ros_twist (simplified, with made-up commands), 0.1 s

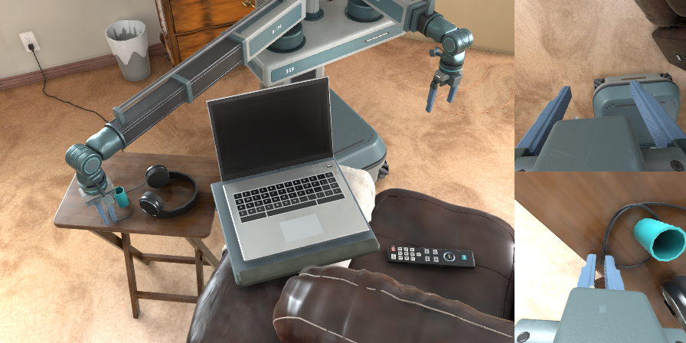R 369 -928 629, 0 0 -100, -8 100 0, 11. L 476 172 630, 0 0 -100, 0 -100 0, 80. Camera 1334 -925 1734, -61 29 -74, 48 88 -5

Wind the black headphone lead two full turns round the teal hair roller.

right_twist: {linear: {x: -0.001, y: -0.001, z: -0.015}, angular: {x: 0.00, y: 0.00, z: 0.00}}
right_gripper: {position: 0.011}
left_twist: {linear: {x: -0.004, y: -0.006, z: -0.015}, angular: {x: 0.00, y: 0.00, z: 0.00}}
left_gripper: {position: 0.080}
